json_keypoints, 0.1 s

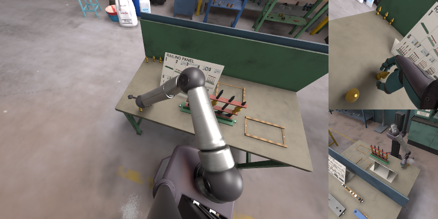R 395 482 31, 1 0 -100, 99 11 1, 35, tips 15 22 124, 24 72 125, 6 72 125, -10 40 67, -22 39 60. Base. Head 25 62. Camera 1 183 834, 43 19 -88, 42 -91 0
{"arm": {"points": [394.0, 482.0, 150.6, 367.8, 478.9, 30.4, 422.0, 485.0, 30.8], "thumb": [15.3, 22.1, 124.0], "index": [23.6, 71.6, 125.1], "middle": [5.9, 71.7, 124.9], "ring": [-9.8, 40.0, 66.6], "little": [-21.6, 39.1, 59.9]}, "base": [0.0, 0.0, 0.000], "head": [0.430, 1.082]}

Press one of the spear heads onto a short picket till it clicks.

{"arm": {"points": [394.1, 482.0, 150.8, 371.8, 479.3, 30.7, 418.2, 484.5, 31.0], "thumb": [15.3, 26.1, 124.0], "index": [23.6, 67.6, 125.1], "middle": [5.9, 67.7, 124.9], "ring": [-9.7, 40.0, 66.0], "little": [-21.2, 39.1, 59.2]}, "base": [0.1, 0.0, 0.000]}
